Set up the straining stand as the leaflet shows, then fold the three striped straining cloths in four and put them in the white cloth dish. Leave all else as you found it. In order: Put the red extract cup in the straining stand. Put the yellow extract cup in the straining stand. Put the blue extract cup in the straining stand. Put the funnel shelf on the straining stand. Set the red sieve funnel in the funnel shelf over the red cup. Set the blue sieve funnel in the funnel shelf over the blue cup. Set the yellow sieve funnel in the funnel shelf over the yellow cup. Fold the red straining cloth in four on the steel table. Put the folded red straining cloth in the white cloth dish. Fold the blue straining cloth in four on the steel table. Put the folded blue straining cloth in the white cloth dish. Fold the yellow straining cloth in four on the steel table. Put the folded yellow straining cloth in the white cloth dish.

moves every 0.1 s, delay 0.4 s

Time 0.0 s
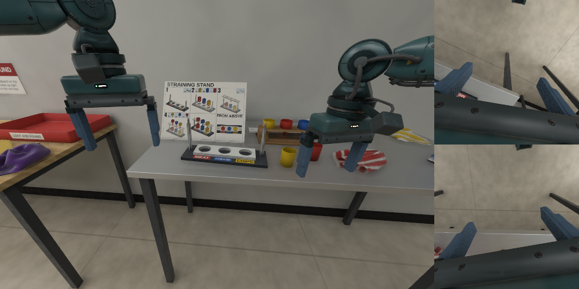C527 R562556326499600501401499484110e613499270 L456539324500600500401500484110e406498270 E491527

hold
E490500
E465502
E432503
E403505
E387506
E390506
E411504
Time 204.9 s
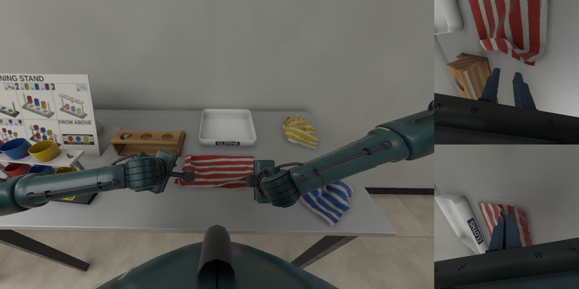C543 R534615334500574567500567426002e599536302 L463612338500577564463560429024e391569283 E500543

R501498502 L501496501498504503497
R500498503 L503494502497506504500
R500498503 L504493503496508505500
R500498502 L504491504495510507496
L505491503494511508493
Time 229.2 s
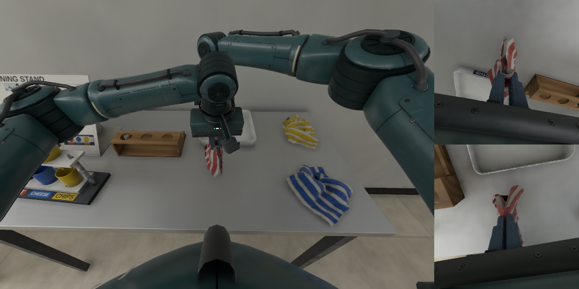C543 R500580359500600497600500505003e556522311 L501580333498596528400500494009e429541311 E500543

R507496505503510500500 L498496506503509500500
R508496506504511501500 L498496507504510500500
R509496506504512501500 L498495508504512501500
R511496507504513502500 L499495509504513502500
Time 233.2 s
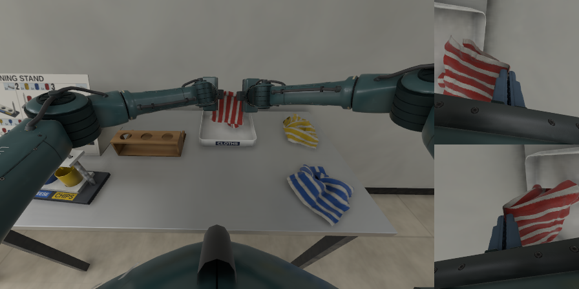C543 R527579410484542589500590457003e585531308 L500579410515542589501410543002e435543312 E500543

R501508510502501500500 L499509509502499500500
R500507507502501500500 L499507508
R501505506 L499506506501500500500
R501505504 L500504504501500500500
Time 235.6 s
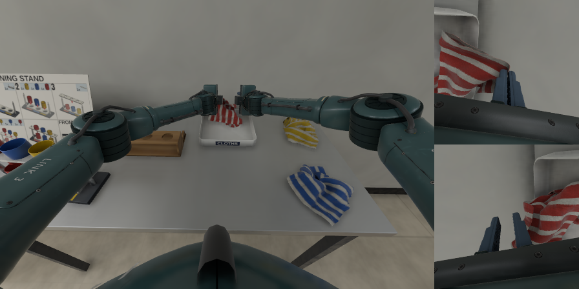C543 R527586421484534593500594465023e576544311 L500587421515534593500406535002e447553312 E500543

R510492481498502512500 L498477493494499498500
R509493483497503516500 L498475491491499498500
R508493484496504517500 L499474491490499498500
R508492484496504517500e521498489 L499473491490499498500e496475499
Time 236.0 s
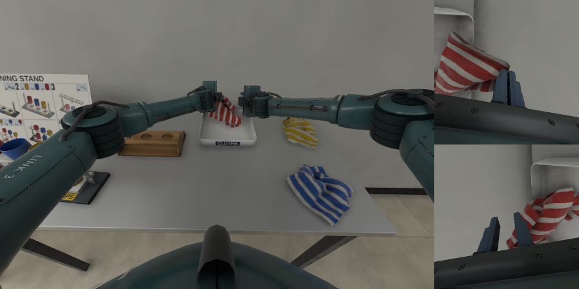C543 R530584414484534593499594465025e583541309 L499582420515535593500406535002e444550312 E500543

R508492484496503517500 L499473490491499498500
R509492484496503517500 L499473490491499498500
R508492484496504517500 L499473490490499497500
R507492485496503516500 L498476489490497496500
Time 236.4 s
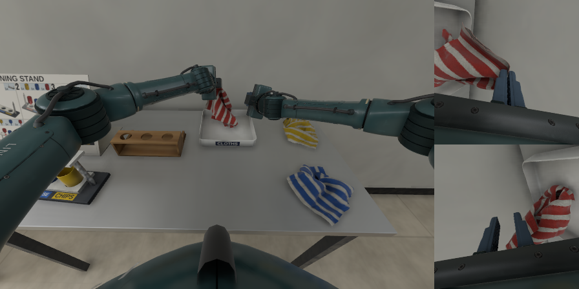C543 R534580406481534592475589461025e595542305 L498571416515546588496412547002e440542313 E500543

R505492485497501514503 L498478488490495495500
R504492484498498512500 L498481487490492493500
R502492484498496511503 L498484486491490490500
R502491484498496510500 L498485485491489489500
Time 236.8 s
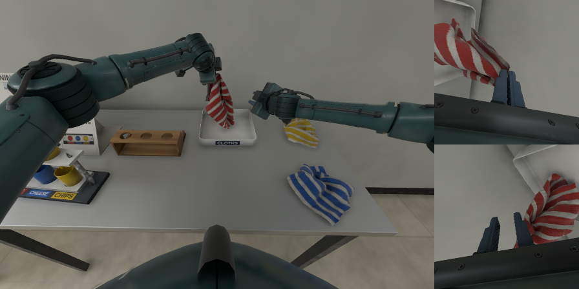C543 R538576399477534591451577458025e603542300 L498559412515557580492420559002e439532312 E500543

R501491484499496509500 L498484485491488489500
R501491484499496509500 L498484484491488489500
R502491485498496510504 L499485484491489490500
R502490485498495510500 L498485485490489490500e501487497
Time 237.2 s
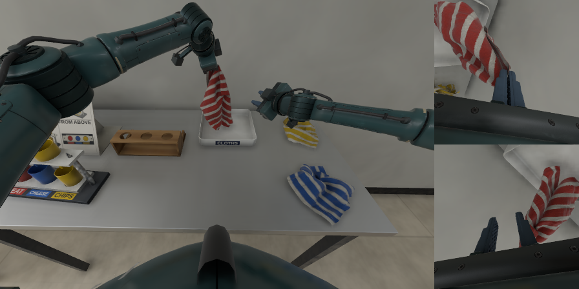C543 R539573392468533589439565454031e611543294 L497550406513567573474431568002e439527311 E500543

R502491484499495509503 L498485485490489489500
R502491484499496509500 L499484485491489489500
R502491484498496510500 L498485485491489490500
R501491484498496510500 L499485484491489490500
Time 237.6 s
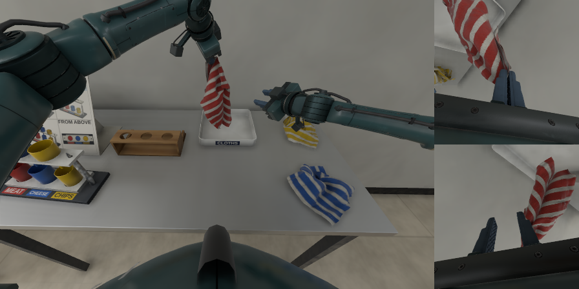C543 R540568385458529586433554449035e617544287 L496544399513574566452447570002e439522310 E500543

R501490484499496510500 L499486484491488489500
R500491485498496509500 L498488485491487490500
R499493486497495507503 L498492486491487492500
R498493486497495506500 L498494486491486494500
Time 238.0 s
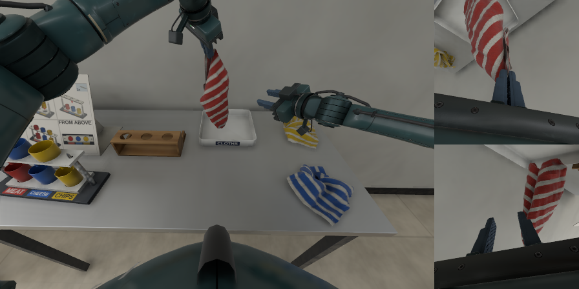C543 R541565378448524582430543443038e622544281 L496537392515581557433466566002e439518309 E500543

R498494486497495505500 L498495485491485494500
R497494486497495506500 L499495485492485494500
R497494486497495506500 L499495486492486493500
R497494486497495506500 L499495486491486493500
